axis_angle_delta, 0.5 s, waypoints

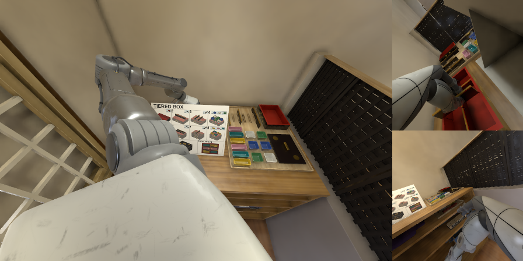R 137 -165 56, 0 85 -52, 99 8 14, 104, tips 9 -10 133, 25 112 135, 6 113 135, -11 113 131. L 380 710 87, 15 6 -99, -90 42 -11, 0, tips 17 -42 134, 26 -57 136, 7 -58 135, -11 -46 60. Base. Head 64 48. Camera 84 74 696, 29 60 -75, 90 -43 0

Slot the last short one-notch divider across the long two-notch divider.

right position: 0.0 0.0 0.0; rotation: 0.64 0.76 -0.11 0.1; thumb: 0.0 0.0 0.0; index: 0.0 0.0 0.0; middle: 0.0 0.0 0.0; ring: 0.0 0.0 0.0
left position: 0.2 0.1 -0.7; rotation: -0.31 -0.94 0.14 3.3; thumb: -0.6 -1.9 -0.7; index: -0.3 1.2 -0.5; middle: 0.0 0.7 -0.4; ring: 0.0 0.1 0.1
base: 0.0 0.0 0.0
